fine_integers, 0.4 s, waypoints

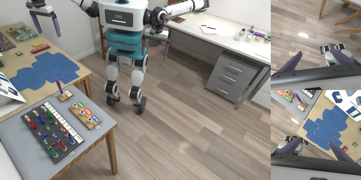R 406 -381 317, 0 0 -100, 0 -100 0, 128. L 326 296 242, 0 0 -100, 0 -100 0, 128. Base. Camera 1230 412 831, -68 -17 -71, -28 96 4
40608,-38074,31745,31407,0,-34,12800,32642,29631,24198,31396,30,29,12800,0,0,0

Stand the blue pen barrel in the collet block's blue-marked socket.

40586,-38067,31759,31410,-2,11,12800,32576,29677,24198,31415,28,11,12800,2,0,2526
